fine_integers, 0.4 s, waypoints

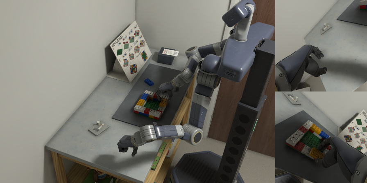R 354 131 73, 0 0 -100, 98 20 0, 35, tips 14 21 124, 24 72 125, 6 72 125, -10 42 56, -22 42 51. L 287 601 79, 0 1 -100, -100 0 0, 39, tips 15 -19 124, 24 -73 125, 7 -73 125, -10 -40 66, -21 -39 59. Base. Camera -300 1441 1269, 43 -66 -62, -83 -56 3
35449,13144,7274,-19908,-24291,-40,3539,1449,2127,12437,2379,7164,12543,605,7167,12530,-973,4192,5646,-2225,4193,5102,28683,60080,7893,-22225,22194,119,3885,1506,-1944,12419,2370,-7323,12503,685,-7335,12473,-990,-3982,6634,-2116,-3932,5927,0,0,0

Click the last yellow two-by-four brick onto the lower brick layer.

35397,13106,7696,-19899,-24297,-34,3217,1545,2535,12435,2380,6938,12541,606,6947,12514,-966,3997,6569,-2089,3948,5931,28678,60058,7842,-22110,22315,94,3971,1498,-1954,12419,2369,-7339,12506,683,-7351,12478,-995,-3976,6637,-2096,-3962,5879,-17,-37,-9
